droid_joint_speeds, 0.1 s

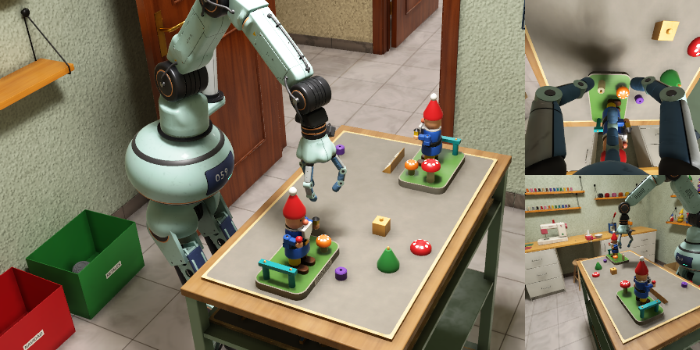R joints 19 29 94 3 48 7, 509 -172 165, 5 -1 -100, 88 -46 5, 60, tips 0 -38 146, 33 19 147, -32 19 146. Torso joints 306. Base. Camera 1226 -1499 1126, -47 71 -52, 86 51 -9

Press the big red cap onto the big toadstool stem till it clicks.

[-0.49, 0.15, -0.06, -0.21, -0.34, -0.41, 0.56, 0.000, 0.000, 0.000, 0.000, 0.000, 0.000, 0.000, 0.000, 0.000, 0.000, 0.000, 0.000, 0.00]
